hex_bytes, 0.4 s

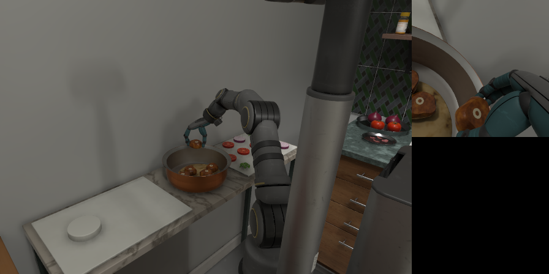R -29 472 1025, -1 100 0, -97 -2 24, 44, tips 13 9 105, 18 67 105, 3 65 105. Base. Camera 586, 1 40 92, 100 -2 0

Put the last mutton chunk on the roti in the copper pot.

7F57F28007FB801814A38800800800800800800800800800800800800
